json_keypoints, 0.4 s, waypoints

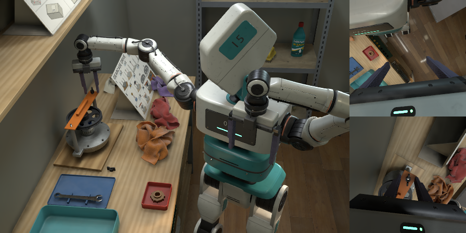R 51 -791 248, 0 0 -100, -66 75 0, 47. L 272 139 447, 0 0 -100, 0 100 0, 128. Base. Camera 1190 489 1330, -65 -46 -61, -55 84 -4
{"right": {"points": [51.6, -791.0, 367.5, 73.5, -816.5, 247.5, 29.4, -766.2, 247.5]}, "left": {"points": [271.6, 138.6, 567.2, 271.6, 212.5, 447.1, 271.6, 64.5, 447.3]}, "base": [0.0, 0.0, 0.000]}

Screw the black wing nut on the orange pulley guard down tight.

{"right": {"points": [45.6, -787.5, 381.7, 67.6, -812.9, 261.8, 23.6, -762.7, 261.7]}, "left": {"points": [271.5, 138.8, 567.2, 271.5, 212.6, 447.2, 271.5, 64.6, 447.3]}, "base": [0.1, -0.1, 0.000]}
